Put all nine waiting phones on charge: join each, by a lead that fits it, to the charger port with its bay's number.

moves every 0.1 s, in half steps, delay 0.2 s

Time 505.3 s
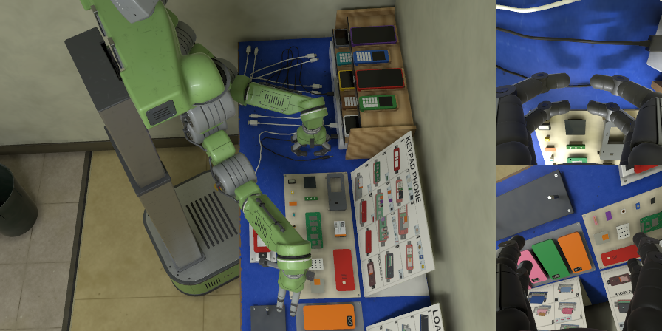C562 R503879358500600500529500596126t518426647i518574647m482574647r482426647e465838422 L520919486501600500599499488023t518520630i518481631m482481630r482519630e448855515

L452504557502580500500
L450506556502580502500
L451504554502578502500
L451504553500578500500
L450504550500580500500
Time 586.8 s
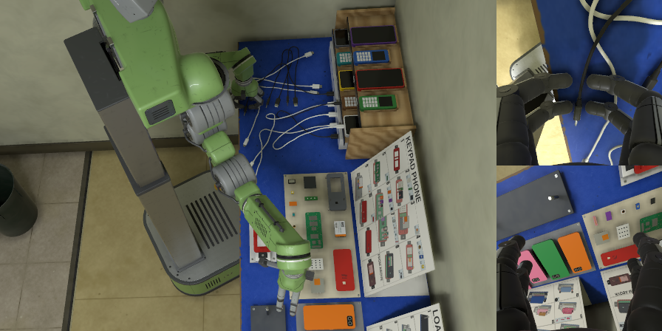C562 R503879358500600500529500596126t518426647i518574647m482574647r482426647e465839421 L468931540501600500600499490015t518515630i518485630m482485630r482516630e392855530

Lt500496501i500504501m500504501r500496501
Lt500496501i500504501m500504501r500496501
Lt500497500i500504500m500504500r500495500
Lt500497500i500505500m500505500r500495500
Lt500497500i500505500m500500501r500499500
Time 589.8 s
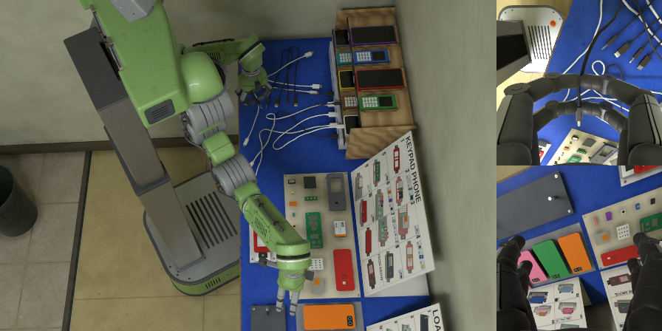C562 R503879358500600500529500596126t518426647i518574647m482574647r482426647e466839421 L479892519500600501584499555000t518507630i518494630m482490630r482510629e405846532

Re500502500 L577454448498428500500e590480473
L588470465498428500500e596482473
L597484479498428498500e596488475
L607496489498436498500
L613504497499448496500
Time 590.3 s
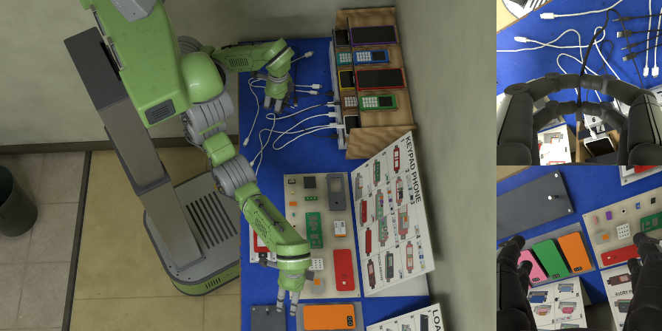C562 R503879358500600500529500596126t518426647i518574647m482574647r482426647e466840421 L502882505500600501530499595000t518507630i518495630m482490630r482510629e431842525

L616514504497466493500
L612520505498482491500
L607524508498494491500
L595522507498502489500
L572514506
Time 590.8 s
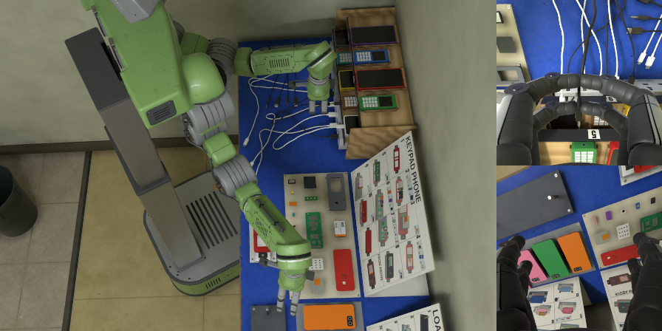C562 R503879358500600500529500596126t518426647i518574647m482574647r482426647e465840421 L533886505501600500501500600000t518507630i518495630m482491630r482510629e458839521

L546506504499504494500
L521502505
hold
hold
hold
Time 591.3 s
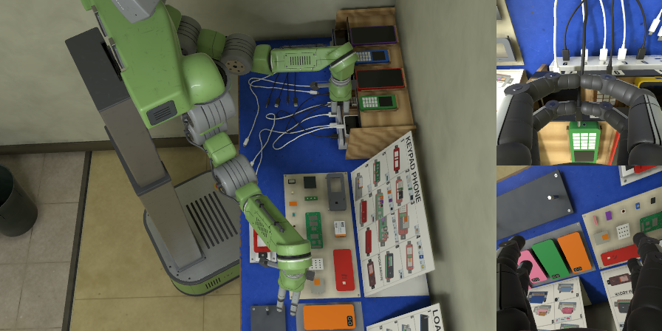C562 R503879358500600500529500596126t518426647i518574647m482574647r482426647e465840421 L545888506505600500503500600000t518507630i518495630m482491630r482510629e467835520

hold
L502506509
L505510515
L506508512
L507502506500500500500
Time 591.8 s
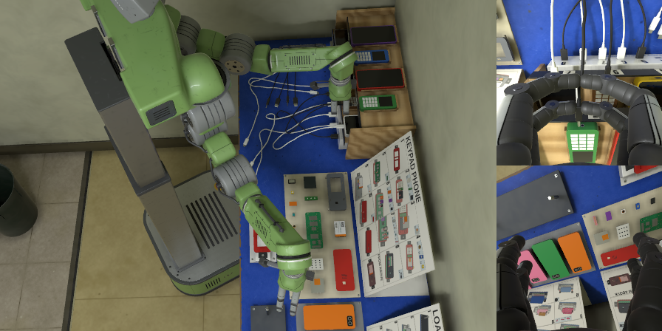C562 R503879358500600500529500596126t518426647i518574647m482574647r482426647e465840421 L546890507505600500503500600000t518507630i518495630m482491630r482510629e467835521

L506502501
L506502499
hold
hold
hold
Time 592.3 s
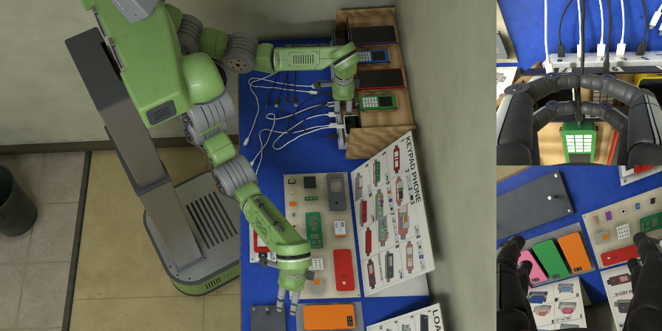C562 R503879358500600500529500596126t518426647i518574647m482574647r482426647e465840421 L548891508505600500503500600000t518507630i518495630m482491630r482510629e469834521

hold
hold
hold
L496498501
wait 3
L502496500
L508494500
L512494501
L514494501
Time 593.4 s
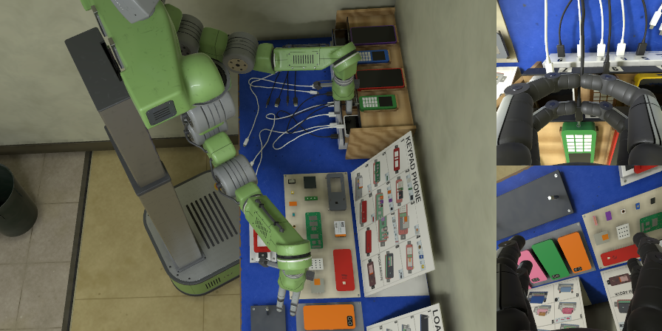C562 R503879358500600500529500596126t518426647i518574647m482574647r482426647e465840421 L548890508505600500503500600000t518507630i518495630m482491630r482510629e470833521

L518494502
L518496502
hold
hold
hold
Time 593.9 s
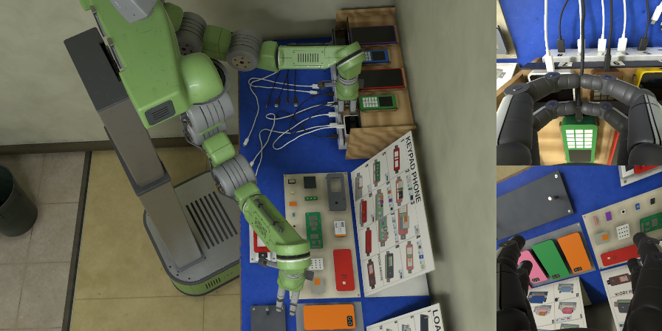C562 R502879358500600500529500596126t518426647i518574647m482574647r482426647e465840421 L551890508504600500503500600000t518507630i518495630m482491630r482510629e473830521

hold
L498496502
L491496502i500515490m500515491
Lt500495496i500509493m500510494r500490494
Lt500503499i500498498m500501498r500499498
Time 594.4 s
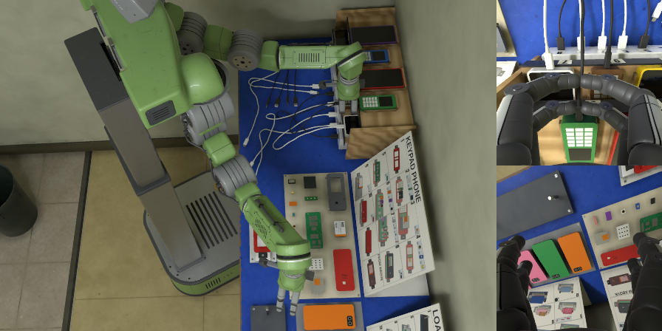C562 R503879358500600500529500596126t518426647i518574647m482574647r482426647e466840421 L552890508505600500503500600000t518507630i518495630m482491630r482510629e472831521

Lt500509501i500490501m500494501r500506501
Lt500509501i500489501m500493501r500507501
Lt500507501i500491501m500493501r500506501
Lt500502500i500496500m500497500r500503500
Li500499500r500501500
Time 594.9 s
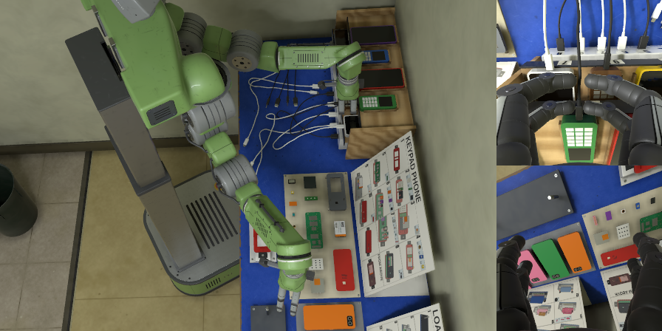C562 R503879358500600500529500596126t518426647i518574647m482574647r482426647e465840421 L551890508505600500503500600014t518516630i518486630m482485631r482515630e472832521

L496496499m500501500r500499500
L492478500
L485462505t500503500i500497500m500498500r500502500
L475472527500498500500m500497500r500503500
L468492552500496502500t500503500m500497500r500503500
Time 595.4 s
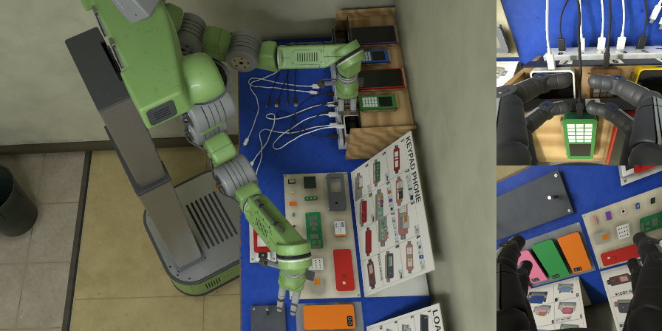C562 R503879358500600500529500596126t518426647i518574647m482574647r482426647e465840421 L550886508505600500503500600019t518517630i518483630m482483631r482517630e471831521

L458506577499494504500
L450508593502492502500
L446510601502490502500
L446510601500490502500
L446510601499490504500
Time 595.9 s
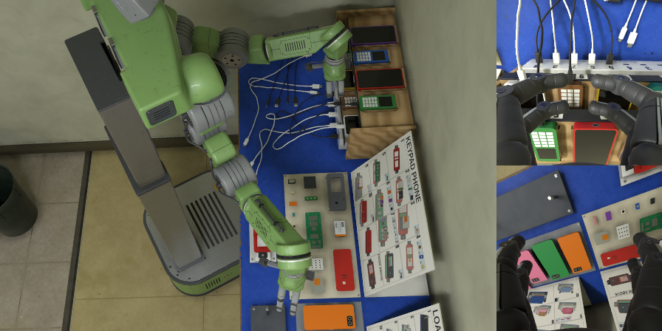C562 R503879358500600500529500596126t518426647i518574647m482574647r482426647e465840421 L539886528504600500497500600024t518520630i518480630m482480631r482520630e460839531

L446510601501492504500
L446508601501492504500
L446510601502490502500
L446510603502490502500
L446512601501492504500
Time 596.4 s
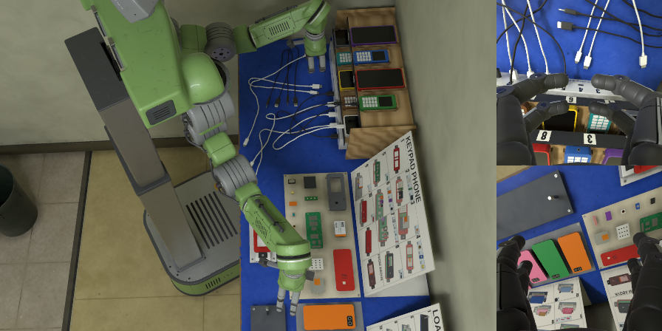C562 R503879358500600500529500596126t518426647i518574647m482574647r482426647e466840421 L525889555503600500488501599024t518520630i518480630m482480631r482520631e450844541

L449522597502492502500
L453540588502492502500
L464566568502492502500
L472590549
L479602538500496500500
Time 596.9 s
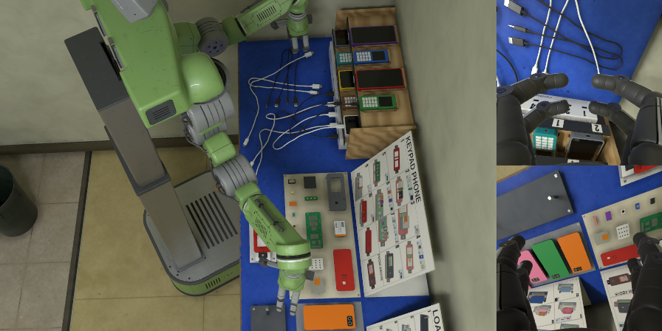C562 R503879358500600500529500596126t518426647i518574647m482574647r482426647e466840421 L513899579500600500481500598024t518520630i518480630m482480631r482520631e443848549

L482602533
L484588527
L487566520502498498500
L491536510
hold
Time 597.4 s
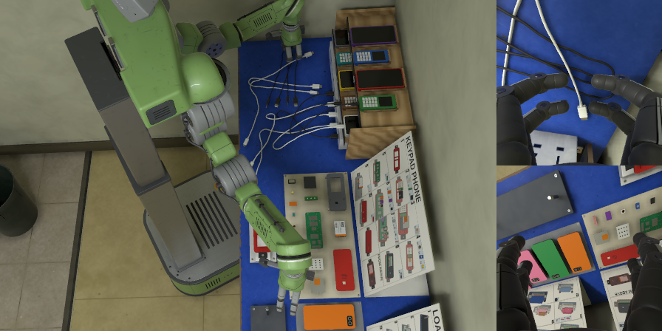C562 R503879358500600500529500596126t518426647i518574647m482574647r482426647e466840421 L509923588499600499479500598024t518520630i518480630m482480631r482520630e441855551

L498500500
hold
hold
hold
hold
L500498500
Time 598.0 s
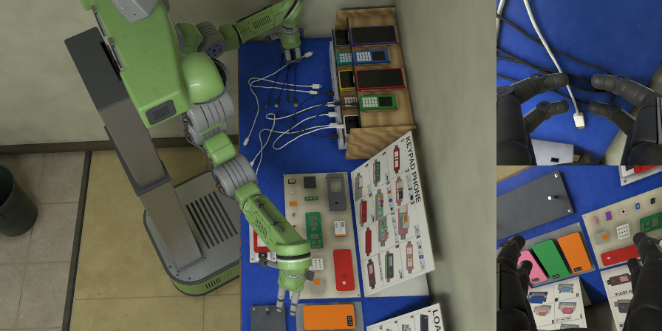C562 R503879358500600500529500596126t518426647i518574647m482574647r482426647e466840421 L508925588500600500479500598024t518520630i518480630m482480631r482520630e441855551

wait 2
L498500502
hold
L508504502499492504500t500495500i500505500m500505500r500495500
L526510502496480509500t500496499i500503499m500504499r500497499
L536516502495474511500t500497500i500501500m500502500r500498500
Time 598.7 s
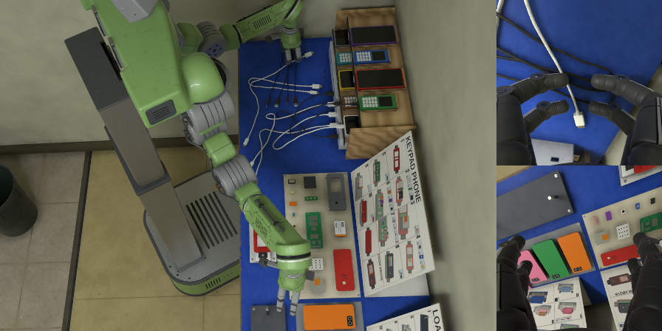C562 R503879358500600500529500596126t518426647i518574647m482574647r482426647e466840421 L509925588499600500476500597022t518519630i518481630m482481631r482519631e442855552

L536518502495476511500t500501500i500501500m500501500r500499500
L524518501496482507500t500498499i500505498m500505498r500495498
L510518502t500501500i500500501m500501500r500500501
L500514500t500498500i500503499m500504499r500497499
Lt500499501i500500501m500499501r500500501
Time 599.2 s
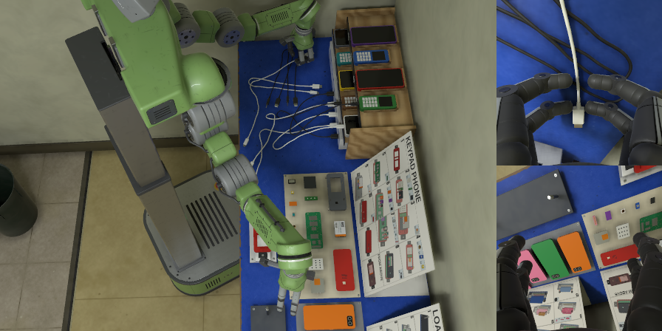C562 R503879358500600500529500596126t518426647i518574647m482574647r482426647e466840421 L517931588491599495459500591014t518516630i518486629m482486629r482514630e456847558

L496502499t500498499i500503499m500502499r500497499
L498502502500500500500t500500501i500499501m500498501r500501501
hold
Lt500500501r500502502
Lt500495500i500504500m500503501r500497501
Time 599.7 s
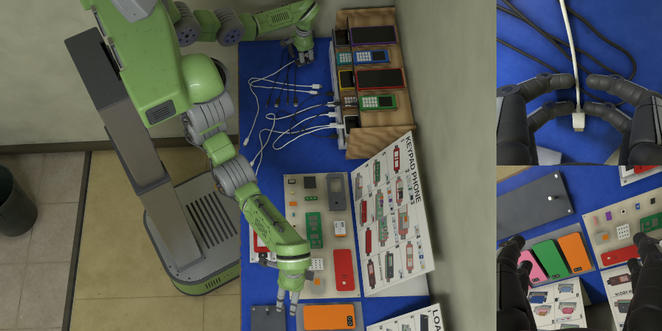C562 R503879358500600500529500596126t518426647i518574647m482574647r482426647e466840421 L517931588491600496459500591013t518515630i518486630m482487629r482513629e457847558

hold
Lt500495500i500505500m500504501r500496501
Lt500496500i500505500m500504501r500496501
Lt500496500i500505500m500504501r500496501
L496502499t500496500i500505500m500504500r500498500
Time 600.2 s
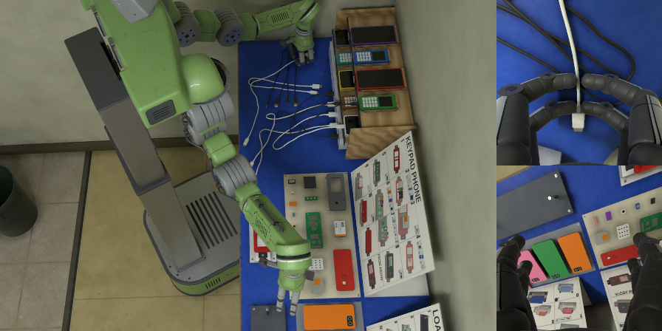C562 R503879358500600500529500596126t518426647i518574647m482574647r482426647e466840421 L517931588491600496459500591001t518508631i518491630m482490630r482509630e457847558

L496496499t500496500i500505500m500499500r500501500
L496484499t500495499i500506499
L498466502t500498498i500503498m500502499r500497499
L498450502t500495496i500507495m500507497r500493497
L496458499t500494495i500509494m500509496r500492496
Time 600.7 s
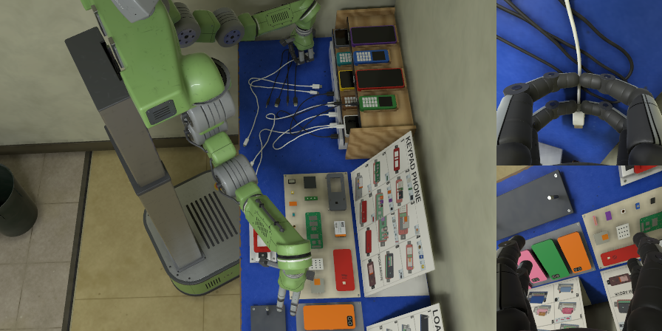C562 R503879358500600500529500596126t518426647i518574647m482574647r482426647e466840421 L517927588491600496459500591000t518507633i518493633m482491630r482509630e455847557

L498478500
L498494502t500493495i500510493m500507496r500493496
Lt500495496i500508495m500504498r500496498
Lt500496497i500507496m500503499r500497499
hold
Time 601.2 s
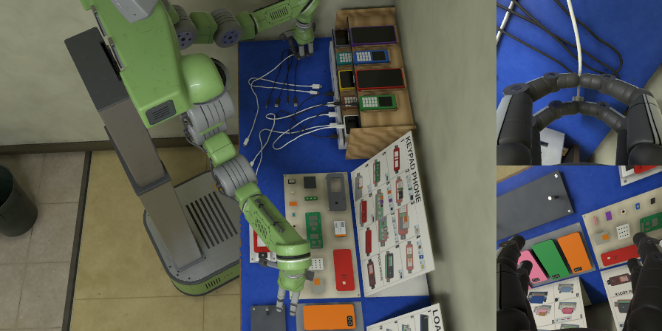C562 R503879358500600500529500596126t518426647i518574647m482574647r482426647e466840421 L517922588491600496459500591000t518507632i518493632m482494629r482506629e455847557

hold
L504498480501510496500
L513498462503522495500
L518502449504530493500
L518508447502534490500
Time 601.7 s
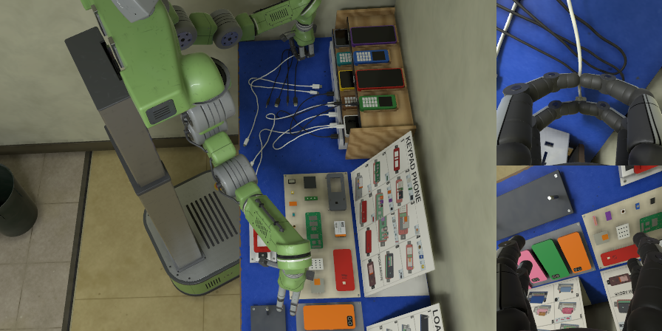C562 R503879358500600500529500596126t518426647i518574647m482574647r482426647e466840421 L519922584493600497467500594000t518507632i518493632m482494630r482506630e454848554

L514520456500532490500
L509526469500526490500
L508528483501516494500
L506524493500510498500m500504498r500496498
Lt500498498i500503497m500501499r500499499
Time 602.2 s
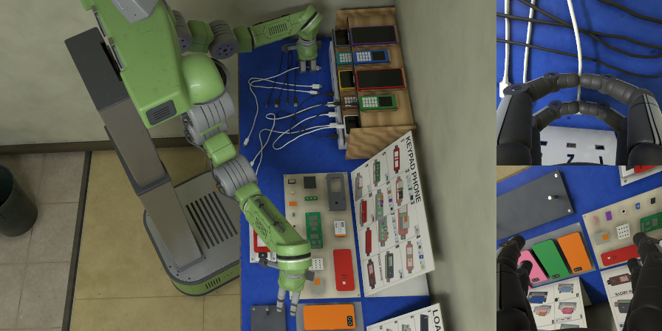C562 R503879358500600500529500596126t518426647i518574647m482574647r482426647e466840421 L523927574500600500491500600000t518507632i518493632m482494630r482506630e452852549

L498502500t500505498i500496498m500495500r500505500
Lt500509499i500492499m500491501r500509501
Lt500509500i500491500m500491501
hold
Lt500501500i500497500
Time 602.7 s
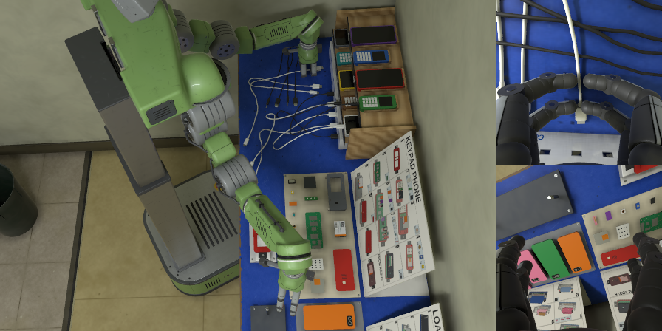C562 R503879358500600500529500596126t518426647i518574647m482574647r482426647e466840421 L524929574500600500494500600012t518515631i518487630m482487631r482514631e452852549

Lr500501500
L496498501
L485488501
L475478501
L479484501
L490494500
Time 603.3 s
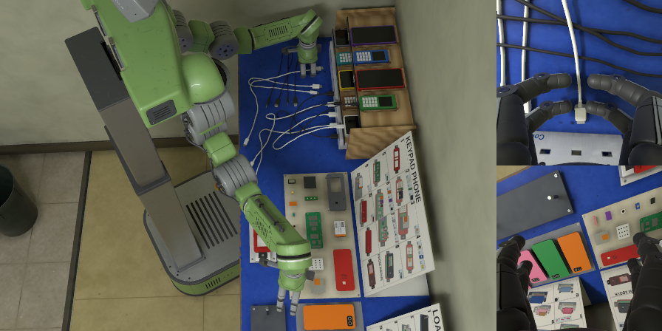C562 R503879358500600500529500596126t518426647i518574647m482574647r482426647e466840421 L522927574500600500494500600016t518516631i518484630m482484631r482516631e449853548

hold
hold
hold
hold
L509510504500494500500t500499500i500501500m500502499r500498499
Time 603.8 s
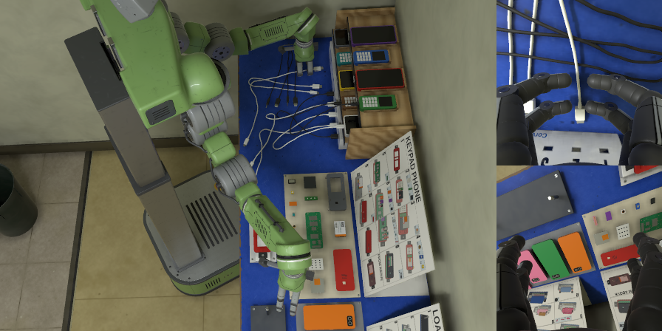C562 R503879358500600500529500596126t518426647i518574647m482574647r482426647e466840421 L521926574500600500494500600016t518516631i518484630m482484631r482516631e448853548

L520522504500490500500t500496498i500505498m500506497r500494497
L520524502500492498500t500499499i500501499m500502499r500498499
L508522502t500500501i500500501m500499501r500501501
L500512500t500501501
Lm500499501
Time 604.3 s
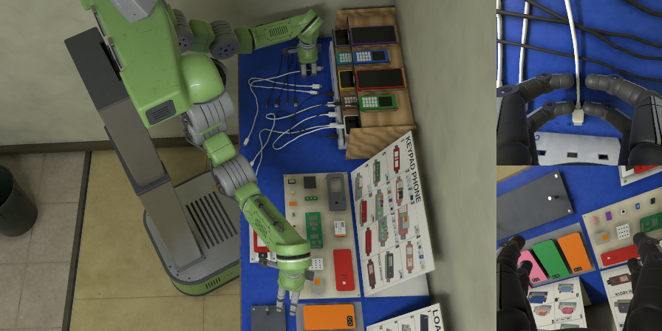C562 R503879358500600500529500596126t518426647i518574647m482574647r482426647e466840421 L524931574500600500488500599012t518514629i518486629m482487629r482512629e453852549

hold
hold
L498502502t500495500i500505500m500505500r500495500
hold
Lm500505500r500495500
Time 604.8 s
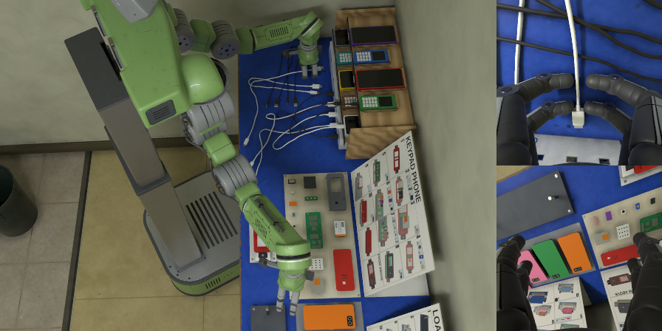C562 R503879358500600500529500596126t518426647i518574647m482574647r482426647e466840421 L524931574501600500488500599012t518514630i518486630m482486630r482514630e453852549

Lt500497500i500504500m500505500r500495500
Lt500497500i500504500m500505500r500495500
Lt500497500i500505500m500499500r500501500
Lt500496500i500505500
Lt500496500i500505500
Lt500500499i500501499m500501499r500499499
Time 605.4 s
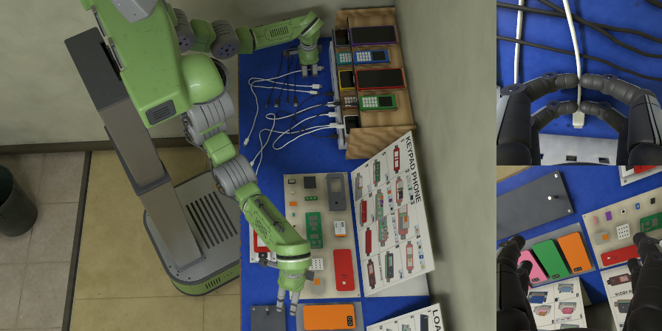C562 R503879358500600500529500596126t518426647i518574647m482574647r482426647e466840421 L524931574501600500488500599000t518507631i518492631m482490631r482510631e453852549

Lt500498498i500505497m500506498r500494498
Lt500495496i500509494m500509495r500491495
Li500508496m500507497r500493497
L496496501t500497499i500506498m500505498r500495498
L496482501
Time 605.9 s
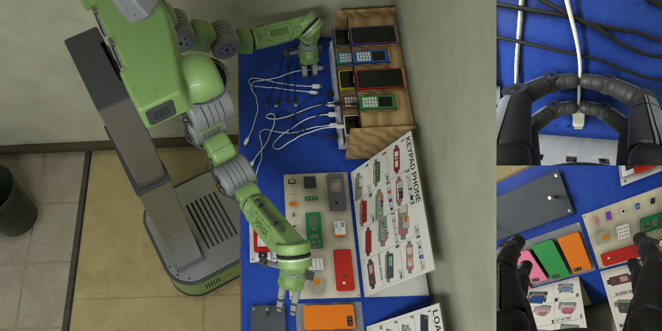C562 R503879358500600500529500596126t518426647i518574647m482574647r482426647e466840421 L524931574500600500488500599000t518507630i518493630m482492630r482508630e453852549

L498464502t500497498
L500450500
L498460500r500495497e500488500
L498478500e504488501
hold
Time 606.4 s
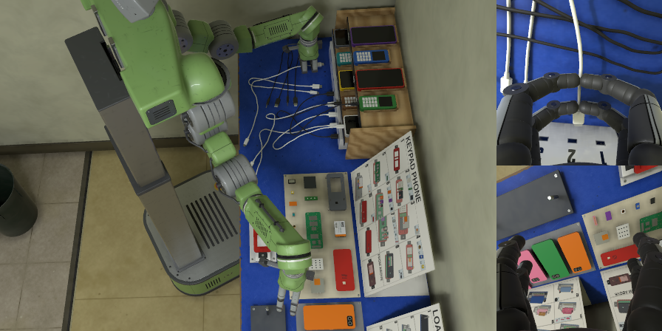C562 R503879358500600500529500596126t518426647i518574647m482574647r482426647e466840421 L524923574501600500488500599000t518507631i518493631m482492630r482508630e451851548

hold
hold
L496504501499508494500
L498508502501516488500
L508506502501514488500
